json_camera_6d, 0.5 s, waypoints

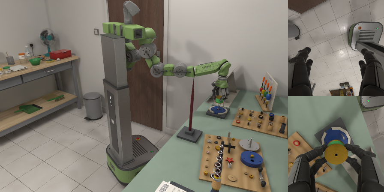R 573 13 1609, 3 91 42, -44 -36 82, 43, tips 18 -29 146, 18 30 146, -18 29 146, -18 -29 146. L -360 -216 2244, 3 91 41, 54 33 -77, 126, tips 18 74 147, 18 -74 147, -18 -74 147, -18 74 147. Base. Camera 820, -3 -91 -41
{"right": {"position": [0.573, 0.013, 1.609], "rotation": [-0.897, 0.209, -0.389, -0.441, -0.361, 0.822], "gripper": 0.043, "thumb": [0.018, -0.029, 0.146], "index": [0.018, 0.030, 0.146], "middle": [-0.018, 0.029, 0.146], "ring": [-0.018, -0.029, 0.146]}, "left": {"position": [-0.360, -0.216, 2.244], "rotation": [0.840, -0.242, 0.485, 0.541, 0.334, -0.772], "gripper": 0.126, "thumb": [0.018, 0.074, 0.147], "index": [0.018, -0.074, 0.147], "middle": [-0.018, -0.074, 0.147], "ring": [-0.018, 0.074, 0.147]}, "base": [0.000, 0.000, 0.000]}

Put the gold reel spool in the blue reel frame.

{"right": {"position": [0.574, 0.043, 1.621], "rotation": [-0.897, 0.208, -0.390, -0.441, -0.361, 0.822], "gripper": 0.028, "thumb": [0.018, -0.019, 0.144], "index": [0.020, 0.015, 0.142], "middle": [-0.016, 0.015, 0.142], "ring": [-0.016, -0.016, 0.143]}, "left": {"position": [-0.360, -0.216, 2.244], "rotation": [0.840, -0.243, 0.485, 0.541, 0.333, -0.772], "gripper": 0.126, "thumb": [0.018, 0.074, 0.147], "index": [0.018, -0.074, 0.147], "middle": [-0.018, -0.074, 0.147], "ring": [-0.018, 0.074, 0.147]}, "base": [0.000, 0.000, 0.000]}
